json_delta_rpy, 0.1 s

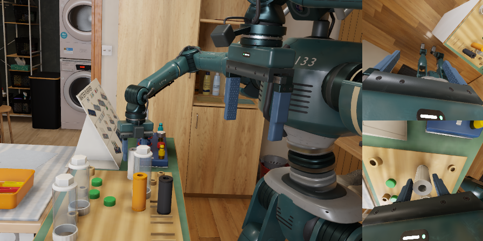R 343 -414 86, 0 0 -100, -100 2 0, 50. L 362 207 374, 0 0 -100, 0 -100 0, 110. Base. Camera 713 658 515, -43 -87 -25, -90 43 7

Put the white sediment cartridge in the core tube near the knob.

{"right": {"grip": 0.32}}
